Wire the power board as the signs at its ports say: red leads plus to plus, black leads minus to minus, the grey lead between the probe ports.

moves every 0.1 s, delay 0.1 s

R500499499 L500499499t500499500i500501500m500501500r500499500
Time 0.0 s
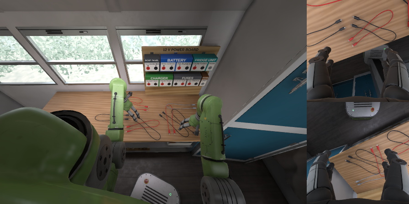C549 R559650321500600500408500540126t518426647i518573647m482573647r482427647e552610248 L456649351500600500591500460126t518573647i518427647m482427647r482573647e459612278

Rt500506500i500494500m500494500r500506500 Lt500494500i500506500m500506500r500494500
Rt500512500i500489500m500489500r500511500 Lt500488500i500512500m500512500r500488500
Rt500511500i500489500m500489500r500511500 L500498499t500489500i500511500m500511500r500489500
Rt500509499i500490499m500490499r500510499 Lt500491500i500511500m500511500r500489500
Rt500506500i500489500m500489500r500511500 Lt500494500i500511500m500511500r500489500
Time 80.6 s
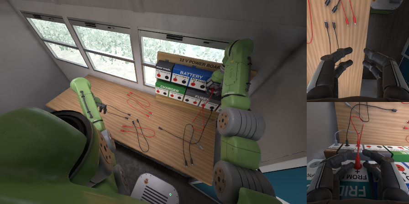C550 R590610365504600507406501534026t518478647i518520646m482522647r482479647e569576291 L409650351500600500462500408026t518521647i518479647m482479647r482521647e445613288

R489488473t500501500m500499500r500498500
R485499470r500502500
R482512472r500504500
R479529475e487523476
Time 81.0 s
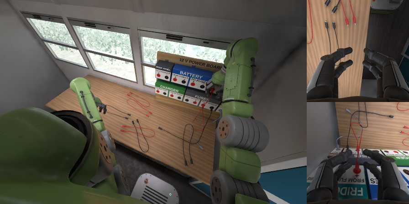C549 R583610354504600508406501534026t518479647i518521647m482521647r482478647e565579282 L409650351500600500462500408026t518521647i518479647m482479647r482521647e445613288

R476542477e486529475 Le500499501
R473550479
R473551481
R473552482
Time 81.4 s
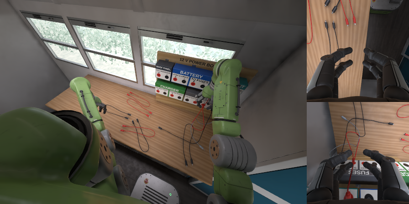C550 R573627347504600508406501534026t518479647i518521647m482521647r482479647e559593271 L409650351500600500462500408026t518521647i518479647m482479647r482521647e445612288

R474552482
R476546484e490529479
R479541486
R483532489
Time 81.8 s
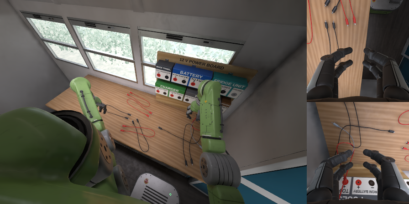C549 R563648341504600507406501534026t518479647i518521647m482521647r482479647e554607263 L409650352500600500462500408026t518521647i518479647m482479647r482521647e445612288

R487526490
R491517493
R495512495
R498506497
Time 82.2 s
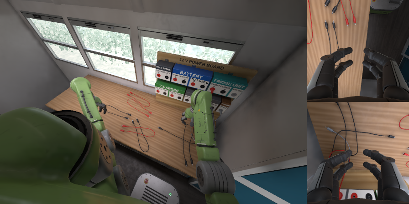C549 R559656339504600507406501534026t518479647i518521647m482521647r482479647e552613259 L409650352500600500462500408026t518521647i518479647m482479647r482521647e445612288

hold
R500500498
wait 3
B500503500
B500512500
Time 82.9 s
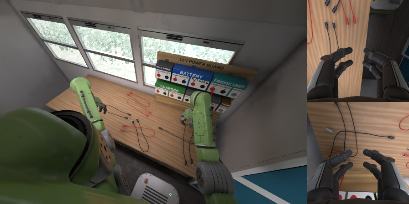C549 R558657338504600507406501534026t518479647i518521647m482521647r482479647e552614259 L409650352500600500462500408026t518521647i518479647m482479647r482521647e445612288

B499525500
B499538500
B499548500
B499553501
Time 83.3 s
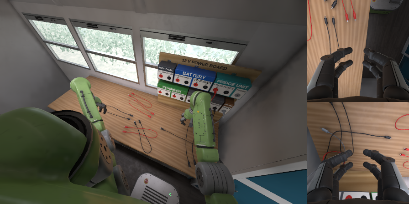C549 R557657339503600507406501534026t518479647i518521647m482521647r482479647e547614261 L408649352499600500462500408026t518521647i518479647m482479647r482521647e440613290

B498553501
B499549500
B499542500
B499531500
